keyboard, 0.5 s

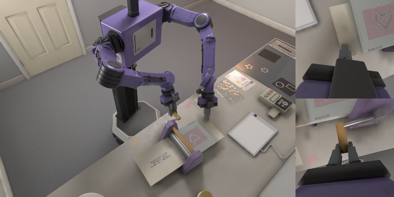R 140 886 619, 23 90 -36, -85 1 -53, 22. L 332 899 593, 7 85 -52, -99 0 -13, 0. Camera 1832, 0 78 63, 100 0 0

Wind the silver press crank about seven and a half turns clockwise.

R> a48 r87 s32 x9
